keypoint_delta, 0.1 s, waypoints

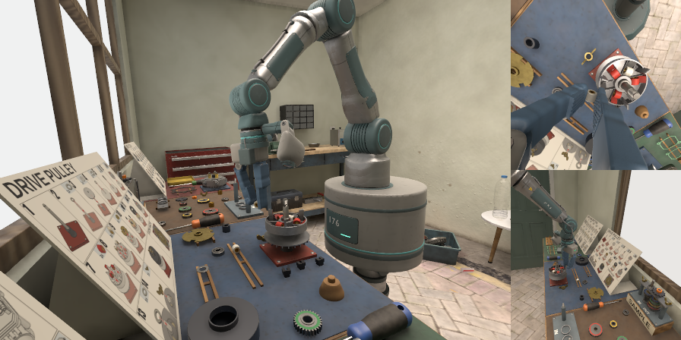R 5 175 576, 6 100 -4, 81 -7 -58, 15. Base. Camera 300, -1 16 99, 100 5 0

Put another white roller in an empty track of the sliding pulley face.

R525505488502500492506501523 B500499500
